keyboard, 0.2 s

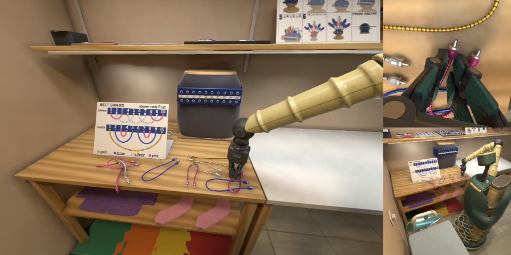R 199 472 442, 0 100 0, 88 0 -48, 11. Head -9 28. Camera 1290, 0 47 88, 100 0 0

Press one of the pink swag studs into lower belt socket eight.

> a1 r9 x11
